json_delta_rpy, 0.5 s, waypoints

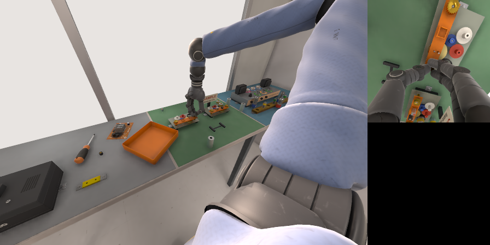R 566 -536 67, 0 -1 -100, 100 4 0, 0, tips 0 -6 172, 15 6 175, -15 15 178. Base. Head -40 37. Camera 118 -62 487, 61 -51 -60, -65 -76 0

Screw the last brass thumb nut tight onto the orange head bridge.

{"arm": {"position": {"x": 1.0, "y": -1.5, "z": -5.7}, "rotation": {"roll": -0.2, "pitch": -0.2, "yaw": -1.9}, "grip": 0.11, "thumb": {"thumb_x": 0.0, "thumb_y": -15.2, "thumb_z": 4.0}, "index": {"index_x": 0.0, "index_y": 13.9, "index_z": 2.9}, "middle": {"middle_x": 0.0, "middle_y": 5.0, "middle_z": 0.0}}, "base": {"forward": 0.0, "left": -0.1, "turn_left": 0.0}, "head": {"pan": 0.1, "tilt": 0.0}}
